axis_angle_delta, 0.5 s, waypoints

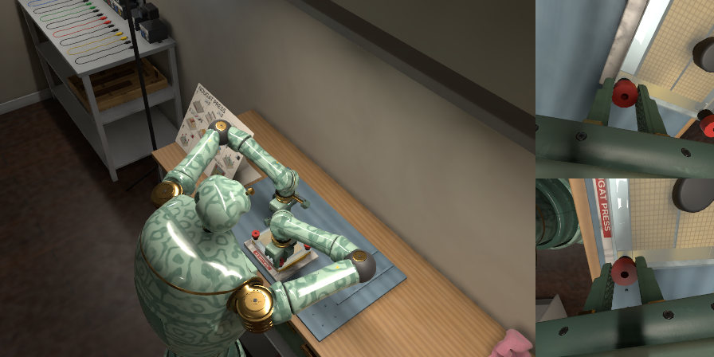R 322 -37 953, 0 0 -100, 99 16 0, 27. L 448 109 954, 0 0 -100, -99 -17 0, 27. Base. Camera -317 -775 2354, 43 55 -71, 80 -59 2

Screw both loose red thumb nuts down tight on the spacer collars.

right position: 0.1 0.1 0.0; rotation: 0.34 0.06 -0.94 0.2; gripper: 4.4
left position: 0.1 0.2 0.0; rotation: 0.15 -0.16 -0.98 1.0; gripper: 4.4
base: 0.0 0.0 0.0
